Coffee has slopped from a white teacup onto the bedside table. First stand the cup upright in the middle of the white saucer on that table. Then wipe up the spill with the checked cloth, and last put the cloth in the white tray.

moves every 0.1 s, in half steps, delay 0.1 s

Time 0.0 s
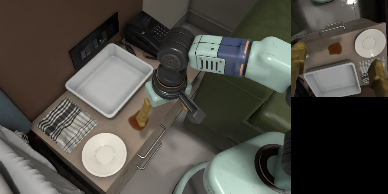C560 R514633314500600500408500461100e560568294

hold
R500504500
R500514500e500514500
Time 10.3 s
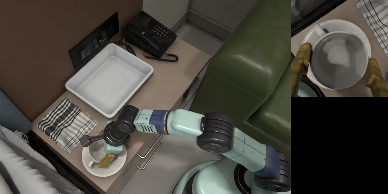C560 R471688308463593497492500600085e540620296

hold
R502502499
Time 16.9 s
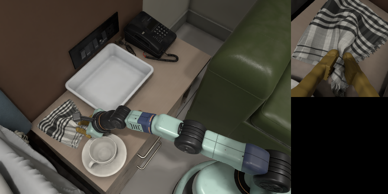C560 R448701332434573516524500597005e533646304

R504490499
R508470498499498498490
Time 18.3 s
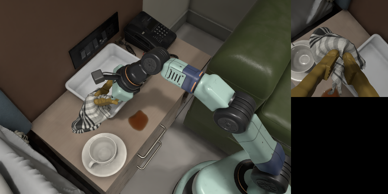C560 R472650333437578497495500600005e550613306

R564536506503468474500
R561546507505470474500
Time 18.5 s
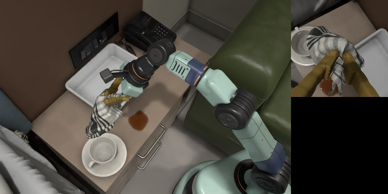C560 R479653334444583491484500599005e551614308

R558550506507470473500
R556548504508472472500
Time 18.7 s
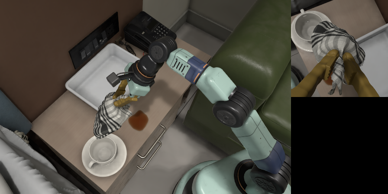C560 R485657335453587488474500597005e551615310

R547538505508478477500
R535528504506484484500
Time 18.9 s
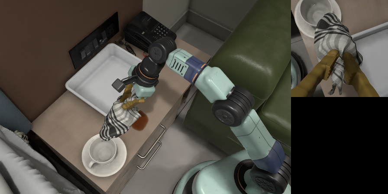C560 R490662335463592486465500594005e551616311

R520516503503490491500
hold
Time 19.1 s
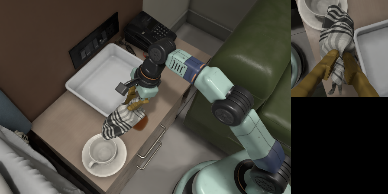C560 R493665336468594486460500592005e551616311

hold
hold
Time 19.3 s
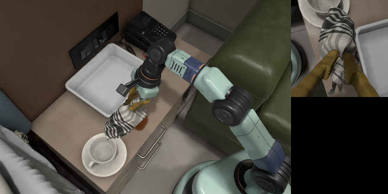C560 R494665336469594486459500591005e551617312

hold
hold
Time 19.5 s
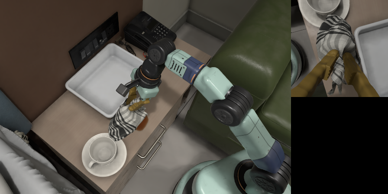C560 R494665336469594486459500591005e551617311

hold
hold
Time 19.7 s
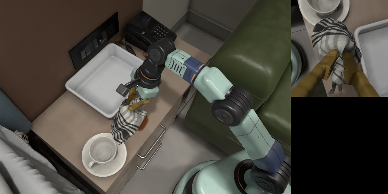C560 R494665336469594486459500591005e551617311

hold
hold
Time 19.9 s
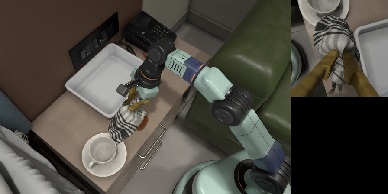C560 R494665336469594486459500591005e551617311

R502514501
R504530505
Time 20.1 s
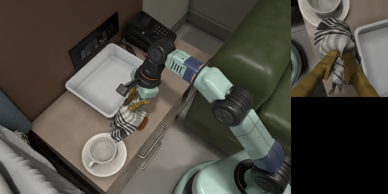C560 R494665336469594486459500591005e551617311

R505554509499500502500
R507574510
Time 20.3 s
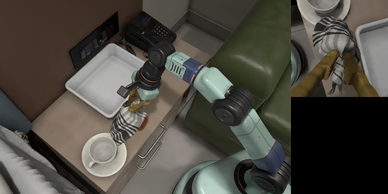C560 R494669336469594486459500591005e551616312

R508586512499500502500
R508586514
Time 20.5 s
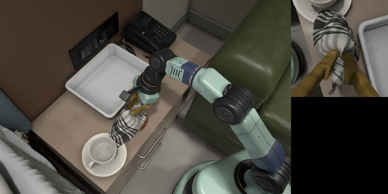C560 R495678337468593485459501591005e552616312

R508582512501500504500
R507572510
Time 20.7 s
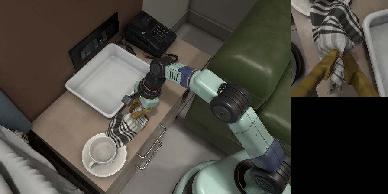C560 R496687339467593484459501591005e551618314

R507558510501500502500
R510548512
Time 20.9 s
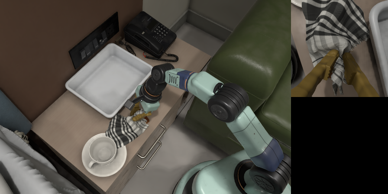C560 R496695340466593485459500591005e551620316

R516532520
R524520532
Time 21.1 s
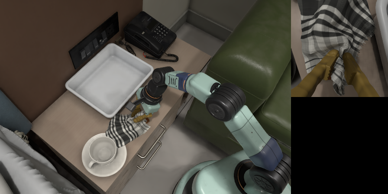C560 R497699341466593485459500591005e550623317

R532510543
R537504545
